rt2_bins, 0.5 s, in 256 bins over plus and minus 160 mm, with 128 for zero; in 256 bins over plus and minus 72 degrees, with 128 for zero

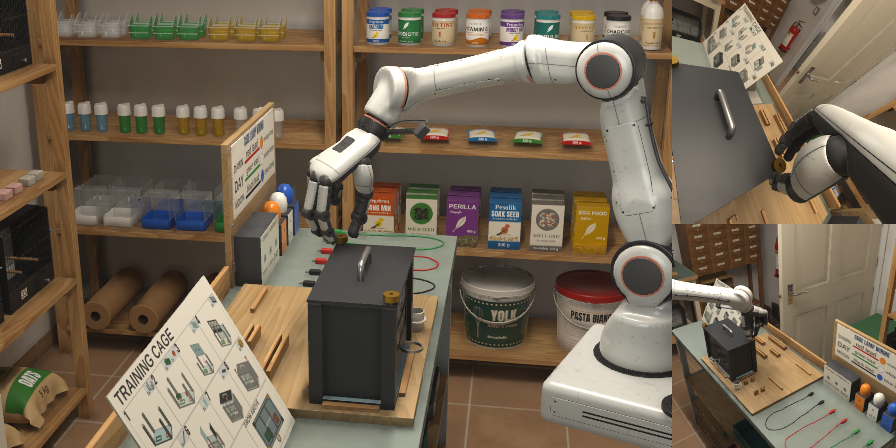R 617 130 248, 1 -1 -100, 51 86 0, 30, tips 21 41 177, 33 92 178, 9 92 178, -14 57 93, -30 56 84. Base. Camera -323 1701 889, 49 -81 -32, -86 -52 -1

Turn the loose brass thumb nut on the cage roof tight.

0 129 127 127 129 128 210 214 128 133 128 128 125 129 128 123 128 128 128 128 128 128 128 128 128 128
